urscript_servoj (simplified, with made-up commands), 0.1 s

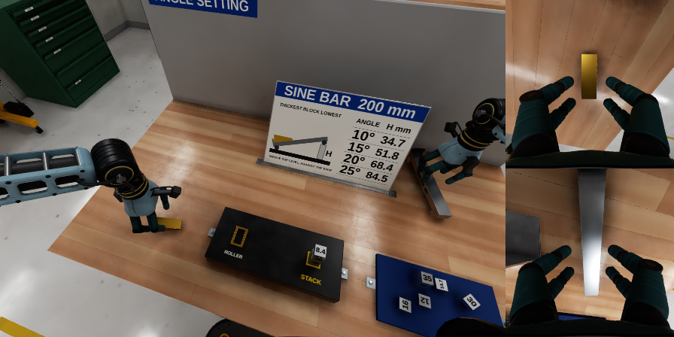R joints 65 66 -76 57 -94 77 -92, 488 -551 966, 0 0 -100, -12 -99 0, 50, tips 18 -33 131, 19 33 131, -19 33 131, -19 -33 131. L joints 92 60 -115 118 -101 68 -120, 395 230 964, -1 -1 -100, -100 0 1, 44, tips 19 30 131, 19 -30 131, -19 -30 131, -19 30 131. Torso joints 821. Base. Camera 128 -4 1513, 60 -3 -80, -5 -100 0
right: servoj([1.1340, 1.1460, -1.3233, 0.9980, -1.6395, 1.3432, -1.6139])
right: rq_move(141)
right: set_thumb([0.018, -0.033, 0.131])
right: set_index([0.019, 0.033, 0.131])
right: set_middle([-0.019, 0.033, 0.131])
right: set_ring([-0.019, -0.033, 0.131])
left: servoj([1.5998, 1.0503, -2.0142, 2.0626, -1.7576, 1.1939, -2.0982])
left: rq_move(156)
left: set_thumb([0.019, 0.030, 0.131])
left: set_index([0.019, -0.030, 0.131])
left: set_middle([-0.019, -0.030, 0.131])
left: set_ring([-0.019, 0.030, 0.131])
set_torso([0.821])
set_base([0.000, 0.000, 0.0000])

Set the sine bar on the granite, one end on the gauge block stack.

right: servoj([1.1336, 1.1467, -1.3235, 0.9993, -1.6395, 1.3430, -1.6132])
right: set_thumb([0.018, -0.033, 0.132])
right: set_index([0.019, 0.033, 0.132])
right: set_middle([-0.019, 0.032, 0.131])
right: set_ring([-0.019, -0.032, 0.131])
left: servoj([1.5923, 1.0460, -2.0191, 2.0551, -1.7693, 1.1897, -2.0977])
left: rq_move(154)
set_base([0.000, 0.000, 0.0001])
